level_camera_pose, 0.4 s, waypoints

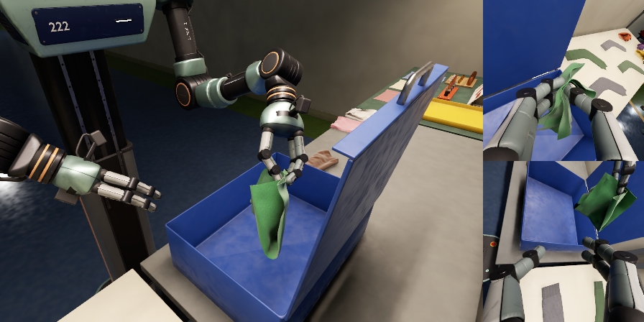R -184 347 409, 74 63 21, 62 -53 -58, 56, tips 0 -37 146, 12 36 147, -12 36 147. L 78 308 430, -3 64 -77, -93 -30 -22, 0, tips 0 7 147, 12 -6 148, -12 -7 148. Base. Camera 1458, 0 54 84, 100 0 0
R454587352574563521562447442056t500500500i500500500m500500500 L519577357497564423407470478000t500500500i500500500m500500500 B500500500

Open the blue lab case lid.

R454587352574563521562447442057 L519578358501563422419455463000t500482491i500515493m500514494
